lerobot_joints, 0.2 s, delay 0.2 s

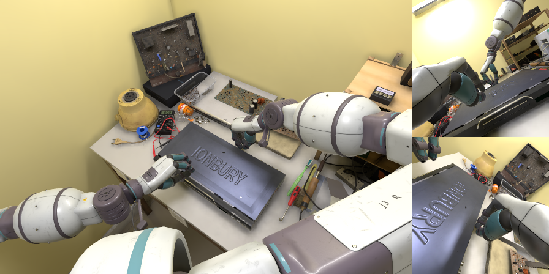R joints -44 102 40 107 104 -25 -30, 614 -430 803, 0 0 -100, 73 68 0, 0, tips 21 50 153, 30 65 155, 6 63 154. L joints 72 32 -88 125 -25 -37 76, 505 -218 866, 36 -60 -71, -43 57 -70, 0, tips 22 -45 153, 29 -64 154, 6 -65 154. Torso joints 438. Camera 67 -283 1589, 61 -1 -79, -14 -99 -9
{"right_j1.pos": -43.7, "right_j2.pos": 101.8, "right_j3.pos": 40.4, "right_j4.pos": 107.2, "right_j5.pos": 104.2, "right_j6.pos": -24.6, "right_j7.pos": -29.5, "right_grip.pos": 0, "right_thumb_x.pos": 20.7, "right_thumb_y.pos": 50.0, "right_thumb_z.pos": 152.6, "right_index_x.pos": 30.0, "right_index_y.pos": 65.0, "right_index_z.pos": 154.6, "right_middle_x.pos": 5.6, "right_middle_y.pos": 63.4, "right_middle_z.pos": 153.9, "left_j1.pos": 72.5, "left_j2.pos": 32.1, "left_j3.pos": -88.0, "left_j4.pos": 125.2, "left_j5.pos": -24.5, "left_j6.pos": -36.8, "left_j7.pos": 75.6, "left_grip.pos": 0, "left_thumb_x.pos": 21.7, "left_thumb_y.pos": -45.0, "left_thumb_z.pos": 152.6, "left_index_x.pos": 29.4, "left_index_y.pos": -64.1, "left_index_z.pos": 153.6, "left_middle_x.pos": 6.2, "left_middle_y.pos": -65.2, "left_middle_z.pos": 154.0, "t1.pos": 437.8}

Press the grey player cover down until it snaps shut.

{"right_j1.pos": -39.6, "right_j2.pos": 99.1, "right_j3.pos": 41.3, "right_j4.pos": 109.3, "right_j5.pos": 102.4, "right_j6.pos": -29.6, "right_j7.pos": -27.5, "right_grip.pos": 0, "right_thumb_x.pos": 21.3, "right_thumb_y.pos": 51.7, "right_thumb_z.pos": 151.5, "right_index_x.pos": 30.1, "right_index_y.pos": 62.0, "right_index_z.pos": 153.5, "right_middle_x.pos": 5.7, "right_middle_y.pos": 63.4, "right_middle_z.pos": 153.9, "left_j1.pos": 90.5, "left_j2.pos": 24.5, "left_j3.pos": -92.2, "left_j4.pos": 121.1, "left_j5.pos": 16.3, "left_j6.pos": -53.7, "left_j7.pos": 61.9, "left_grip.pos": 0, "left_thumb_x.pos": 21.3, "left_thumb_y.pos": -51.0, "left_thumb_z.pos": 153.1, "left_index_x.pos": 29.4, "left_index_y.pos": -64.6, "left_index_z.pos": 154.7, "left_middle_x.pos": 6.2, "left_middle_y.pos": -64.3, "left_middle_z.pos": 154.8, "t1.pos": 437.6}
